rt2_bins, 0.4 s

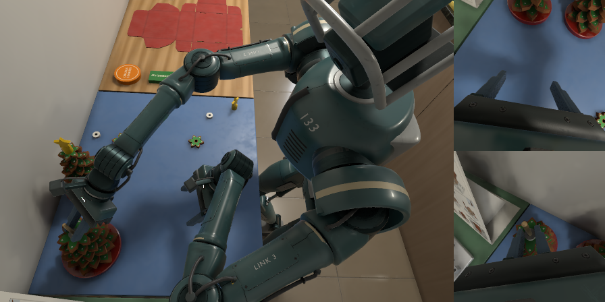R 620 215 148, 51 50 -70, 70 -71 1, 22. L 368 114 85, 56 13 -82, 24 -97 1, 92. Base. Camera 308 422 829, -5 -55 -84, -100 -1 6

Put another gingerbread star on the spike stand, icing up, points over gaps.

0 127 127 129 128 128 128 169 128 128 128 128 128 128 43 128 128 128
